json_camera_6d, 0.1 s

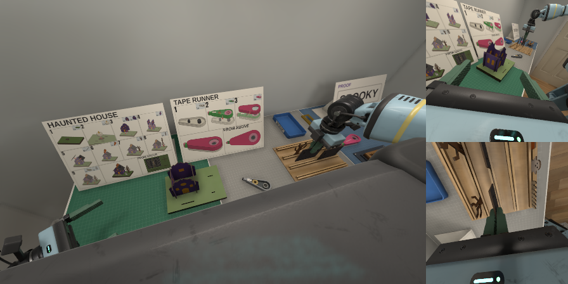R 416 31 635, 1 65 76, 26 73 -63, 2. L -302 216 423, 72 -43 55, 69 56 -46, 109. Base. Camera 623, 0 -65 -76
{"right": {"position": [0.416, 0.031, 0.635], "rotation": [0.967, -0.202, 0.158, 0.256, 0.732, -0.631], "gripper": 0.002}, "left": {"position": [-0.302, 0.216, 0.423], "rotation": [0.108, -0.707, -0.698, 0.686, 0.562, -0.463], "gripper": 0.109}, "base": [0.000, 0.000, 0.000]}

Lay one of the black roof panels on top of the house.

{"right": {"position": [0.383, 0.009, 0.605], "rotation": [0.984, -0.146, 0.104, 0.180, 0.784, -0.594], "gripper": 0.000}, "left": {"position": [-0.302, 0.217, 0.423], "rotation": [0.107, -0.708, -0.698, 0.686, 0.561, -0.464], "gripper": 0.109}, "base": [0.000, 0.000, 0.000]}
